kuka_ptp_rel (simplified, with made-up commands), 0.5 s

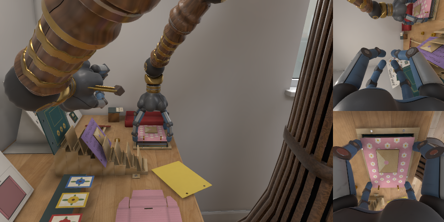R joints -62 81 133 106 115 53 -28, 525 -111 38, 0 0 -100, -88 48 0, 174, tips 0 -100 180, 93 0 179, 1 94 179, -95 -1 179. L joints 68 78 -122 94 -2 49 100, 634 195 295, 14 -98 -17, -69 3 -73, 27, tips 0 24 179, 23 0 179, 0 -23 179, -24 0 179. Torso joints 504. Base. Camera 317 799 434, 15 -94 -30, -98 -18 6

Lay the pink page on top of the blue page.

R: GRIP(189.2)
R: SET_thumb({thumb_x 0.0, thumb_y -6.4, thumb_z -0.1})
R: SET_index({index_x 10.8, index_y 0.5, index_z 0.0})
R: SET_middle({middle_x 0.5, middle_y 11.7, middle_z -0.2})
R: SET_ring({ring_x -9.9, ring_y -0.6, ring_z -0.2})
L: GRIP(27.2)
